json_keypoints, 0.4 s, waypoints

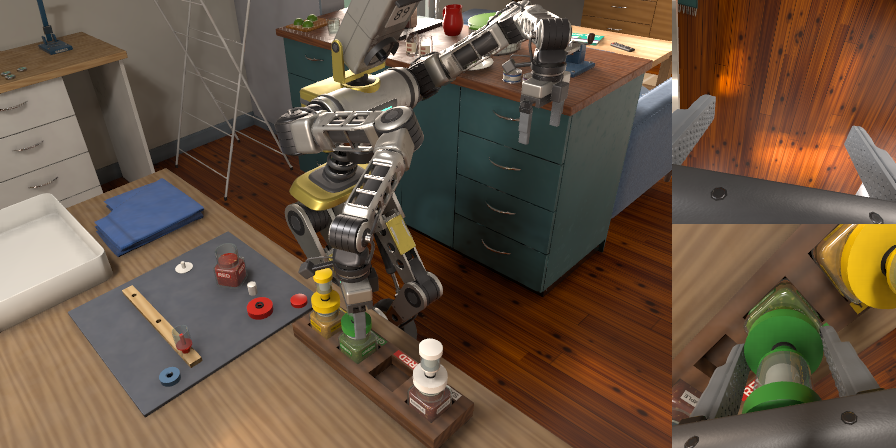R 457 -416 114, 0 0 -100, -87 50 0, 59. L 475 141 331, 0 0 -100, 0 100 0, 110. Base. Camera 1089 -933 894, -66 51 -56, 65 76 -8
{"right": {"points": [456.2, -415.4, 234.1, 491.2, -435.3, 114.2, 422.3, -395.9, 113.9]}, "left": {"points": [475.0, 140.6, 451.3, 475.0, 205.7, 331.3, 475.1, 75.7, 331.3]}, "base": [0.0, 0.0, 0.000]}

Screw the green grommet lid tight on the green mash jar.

{"right": {"points": [455.5, -416.3, 234.1, 481.6, -442.6, 114.1, 429.5, -390.0, 114.1]}, "left": {"points": [474.8, 140.9, 451.5, 474.8, 205.9, 331.5, 474.9, 75.9, 331.5]}, "base": [-0.2, 0.0, 0.000]}
